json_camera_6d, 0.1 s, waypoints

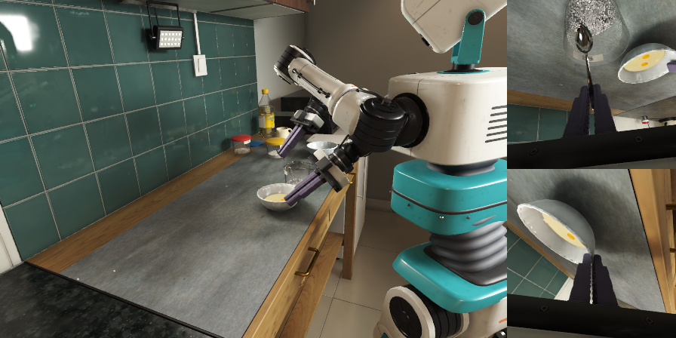R 108 91 924, -76 63 14, 41 64 -65, 5. L 103 -57 1106, -60 80 0, 38 29 -88, 8. Camera 456, -6 -94 -34
{"right": {"position": [0.108, 0.091, 0.924], "rotation": [0.500, 0.442, 0.745, 0.407, 0.639, -0.653], "gripper": 0.005}, "left": {"position": [0.103, -0.057, 1.106], "rotation": [0.702, 0.532, 0.474, 0.379, 0.285, -0.881], "gripper": 0.008}}

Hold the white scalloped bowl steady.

{"right": {"position": [0.109, 0.092, 0.924], "rotation": [0.504, 0.446, 0.740, 0.403, 0.636, -0.658], "gripper": 0.000}, "left": {"position": [0.106, -0.037, 1.115], "rotation": [0.716, 0.513, 0.474, 0.372, 0.294, -0.880], "gripper": 0.000}}
